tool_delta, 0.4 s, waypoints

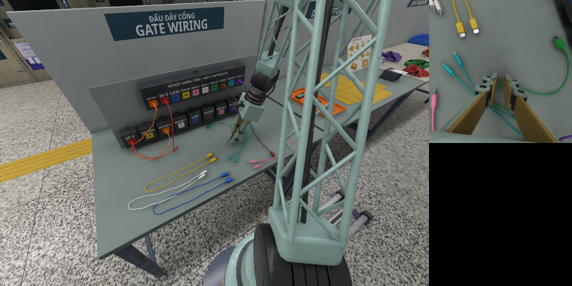R 106 601 648, -29 96 -3, -11 0 99, 16. Base. Head -29 44. Camera 630, 0 70 71, 100 0 0

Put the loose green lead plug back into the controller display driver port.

R506500468500500500504 B500500500
